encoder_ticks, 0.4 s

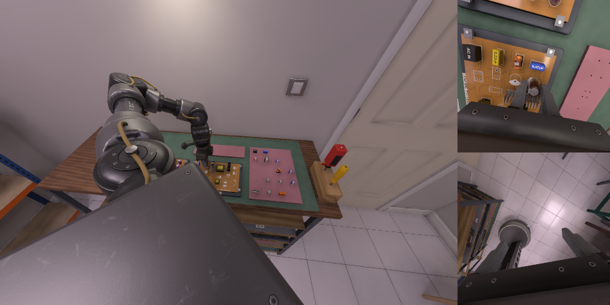R joints -25 136 25 109 -66 35 137, 451 -444 385, 0 0 -100, 0 -100 0, 110. L joints 83 87 -113 111 -61 -11 69, 306 557 56, 0 0 -100, 68 74 0, 27. Torso joints 837. Base. Head 54 47. Camera 97 65 683, 40 56 -73, 81 -59 0
1763,3596,2327,3286,1294,2449,3603,110,2995,3037,757,3313,1348,1924,2833,27,837,0,0,2048,2662,2578

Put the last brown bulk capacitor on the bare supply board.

1760,3597,2327,3282,1295,2450,3601,110,3034,3018,805,3330,1261,1948,2813,27,837,0,0,2048,2660,2578
